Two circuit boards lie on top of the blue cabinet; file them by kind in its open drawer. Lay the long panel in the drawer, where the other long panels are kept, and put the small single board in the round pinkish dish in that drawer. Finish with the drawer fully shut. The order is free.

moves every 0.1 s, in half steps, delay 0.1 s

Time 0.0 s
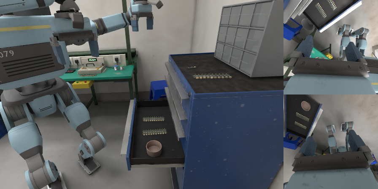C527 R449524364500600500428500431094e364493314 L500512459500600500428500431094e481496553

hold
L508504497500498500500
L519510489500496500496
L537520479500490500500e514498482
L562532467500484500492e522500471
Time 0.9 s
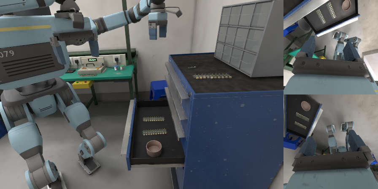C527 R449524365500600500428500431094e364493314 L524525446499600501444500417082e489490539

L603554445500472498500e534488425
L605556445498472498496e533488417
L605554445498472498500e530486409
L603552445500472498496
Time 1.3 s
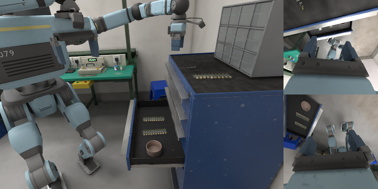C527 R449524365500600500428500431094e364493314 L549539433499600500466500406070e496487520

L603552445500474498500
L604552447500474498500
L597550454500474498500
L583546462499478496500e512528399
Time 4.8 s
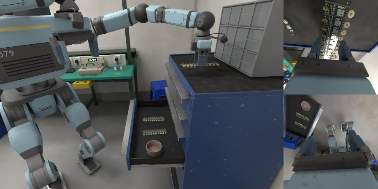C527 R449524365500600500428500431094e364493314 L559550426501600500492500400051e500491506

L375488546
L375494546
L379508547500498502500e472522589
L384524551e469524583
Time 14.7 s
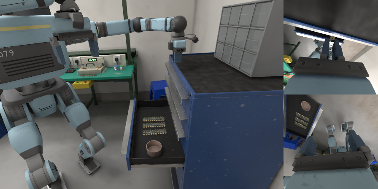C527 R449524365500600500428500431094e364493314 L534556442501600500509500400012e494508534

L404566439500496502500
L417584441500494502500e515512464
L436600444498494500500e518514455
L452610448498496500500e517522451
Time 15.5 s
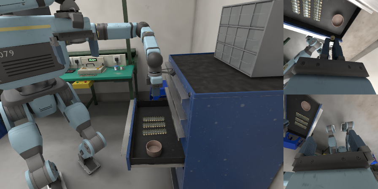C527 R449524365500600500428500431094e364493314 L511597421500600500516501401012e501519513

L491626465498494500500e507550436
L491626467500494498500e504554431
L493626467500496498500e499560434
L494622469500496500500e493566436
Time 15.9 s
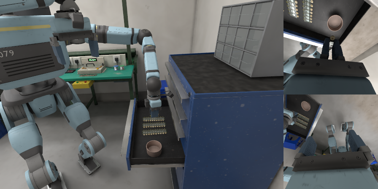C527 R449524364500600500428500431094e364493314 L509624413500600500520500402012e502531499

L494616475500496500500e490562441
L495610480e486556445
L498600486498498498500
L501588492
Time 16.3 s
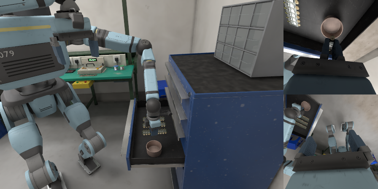C527 R449524364500600500428500431094e364493314 L507650408500600500522501402012e499544486

L502564498
L500540500
L500518500
hold
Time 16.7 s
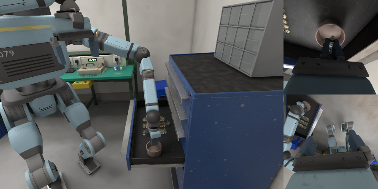C527 R449524364500600500428500431094e364493314 L507662407500600500523500403012e496551483

hold
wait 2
L500508498
L498518498
L496532499
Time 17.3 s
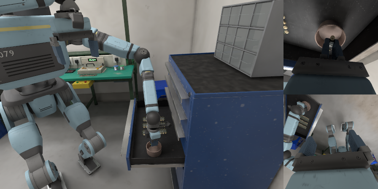C527 R449524365500600500428500431094e364493314 L507664407500600500523500403012e496552482

L498542500e489520479
L500546500
L502542500
L500534500
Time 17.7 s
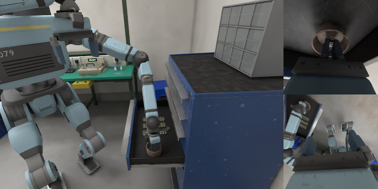C527 R449524364500600500428500431094e364493314 L507673407500600500523500403012e493558478

L498522500500500500511
L500510502
hold
hold
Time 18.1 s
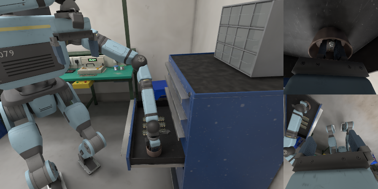C527 R449524364500600500428500431094e364493314 L507677407500600500523500403023e491560477

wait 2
L500488500
L500470500
L500448500
L498430500500500500507e525452523
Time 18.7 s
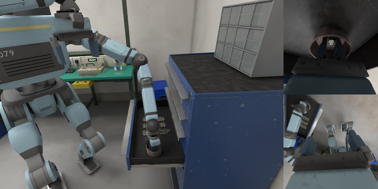C527 R449524364500600500428500431094e364493314 L506672407500600500523500403023e494556480

L482420501499502496500
L462422503501506492523
L433434510502510488500
L407446513502514484516
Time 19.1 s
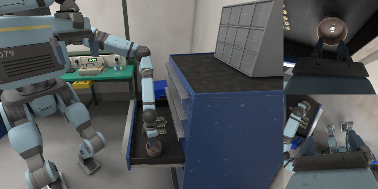C527 R449524364500600500428500431094e364493314 L501655408505600500520499402046e499545486

L393458513501514480500e505484507
L387468512501514480515e501496492
L383480513502514484500e497508480
L383492515504512485512e492522469
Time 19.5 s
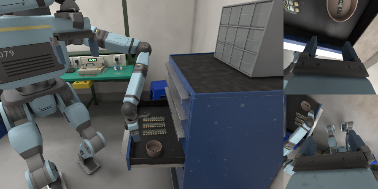C527 R449524365500600500428500431094e364493314 L473646411521598499507497400078e499543486

L393512513504512485500e484538458
L409534511502510486504e477550453
L439556509502508488500e474554457
L466566505503506492500e475548465
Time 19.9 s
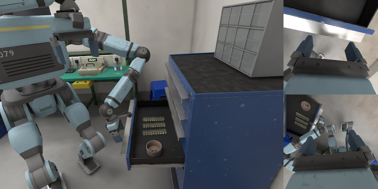C527 R449524364500600500428500431094e364493314 L454653414532595499500499400094e495553477

L488556502501504494500e481534478
L498538502
L502516500500502500500
L500504500
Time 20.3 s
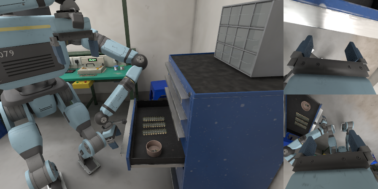C527 R449524365500600500428500431094e364493314 L452662414534594499497500400094e492559474

hold
hold
L510500501
L520500499
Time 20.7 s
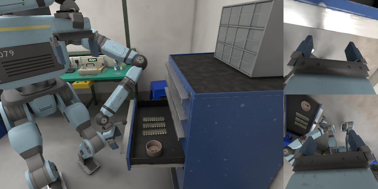C527 R449524364500600500428500431094e364493314 L453662414534594499497500400094e492558474

L530500498
L540500498500500498500
L556500498e511480508
L574500498499500496500
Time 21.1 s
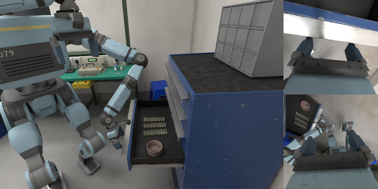C527 R449524365500600500428500431094e364493314 L461662414534594499497500400094e493556476

L594500497501500494500
L607500497501500494500e513474518
L617500498499500494500e514468514
L621500497499500494500
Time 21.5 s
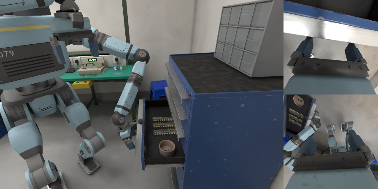C527 R449524365500600500428500431094e364493314 L486662413538593499497500400094e496550480

L619500497501500494500
L619498497501500494500
L615498498499500494500e506486499
L611498496499500494500e503488493
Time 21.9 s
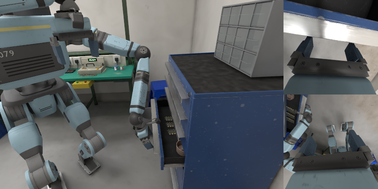C527 R449524365500600500428500431094e364493314 L511662412541591499497500400094e498547481

L594498497499500494500e501494492
L574498498499500494500
L552500499
L536500499
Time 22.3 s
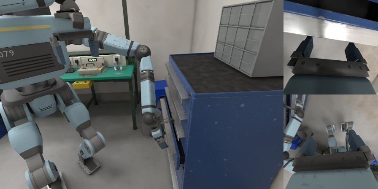C527 R449524365500600500428500431094e364493314 L526662412543590499497500400094e498546480

L524500499
L520500499
L518500499
L514500500
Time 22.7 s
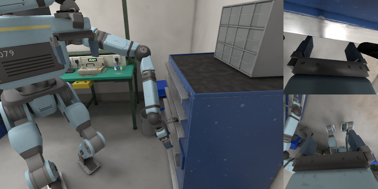C527 R449524364500600500428500431094e364493314 L530662412544590499497500400094e497547479

L506500499
hold
hold
hold
L490498501
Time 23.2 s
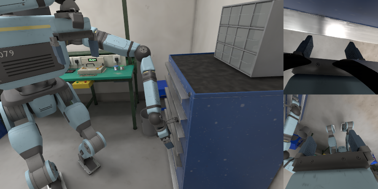C527 R449524364500600500428500431094e364493314 L530662412544590499497500400094e497547479

L478492501
L458486500e505486507
L442482502e507482507
L434480501e506488513
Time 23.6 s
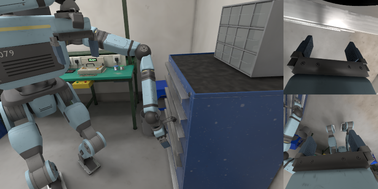C527 R449524364500600500428500431094e364493314 L520659412544590498497500400094e498544481

L436480501e504492514
L452486503
L472492502
L486498500
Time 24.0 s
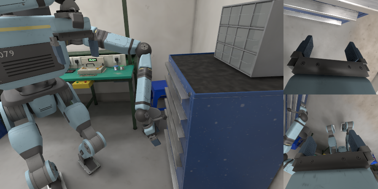C527 R449524365500600500428500431094e364493314 L511656412544590499497500400094e499543483

hold
L500500500
hold
hold
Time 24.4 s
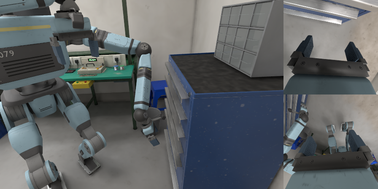C527 R449524365500600500428500431094e364493314 L511656412544590499497500400094e499543483

hold
hold
hold
hold
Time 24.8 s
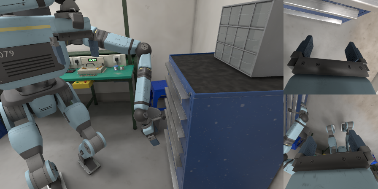C527 R449524365500600500428500431094e364493314 L511656412544590499497500400094e499543483

hold
hold
hold
hold
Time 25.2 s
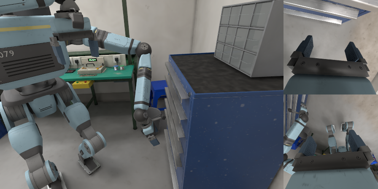C527 R449524365500600500428500431094e364493314 L511656412544590499497500400094e499543483

done
